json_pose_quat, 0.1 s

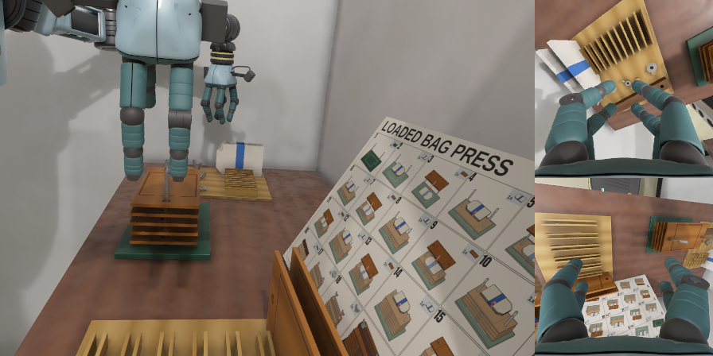R 449 -247 265, -4 37 -93, -10 92 38, 107, tips 19 -62 131, 19 62 131, -19 61 131, -19 -62 131. L 482 411 193, 2 6 -100, -45 -89 -7, 20, tips 19 18 131, 19 -19 131, -19 -18 131, -19 18 131. Base. Camera 517 -639 333, 10 96 -27, 99 -7 10
{"right": {"position": [0.449, -0.247, 0.265], "rotation": [0.010, 0.053, -0.980, -0.191], "gripper": 0.107, "thumb": [0.019, -0.062, 0.131], "index": [0.019, 0.062, 0.131], "middle": [-0.019, 0.061, 0.131], "ring": [-0.019, -0.062, 0.131]}, "left": {"position": [0.482, 0.411, 0.193], "rotation": [0.033, -0.972, 0.233, -0.001], "gripper": 0.020, "thumb": [0.019, 0.018, 0.131], "index": [0.019, -0.019, 0.131], "middle": [-0.019, -0.018, 0.131], "ring": [-0.019, 0.018, 0.131]}, "base": [0.000, 0.000, 0.000]}

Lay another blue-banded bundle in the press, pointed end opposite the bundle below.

{"right": {"gripper": 0.108, "thumb": [0.019, -0.061, 0.131], "ring": [-0.019, -0.061, 0.131]}, "left": {"position": [0.500, 0.474, 0.172], "rotation": [0.046, -0.990, 0.130, 0.001], "gripper": 0.021}}
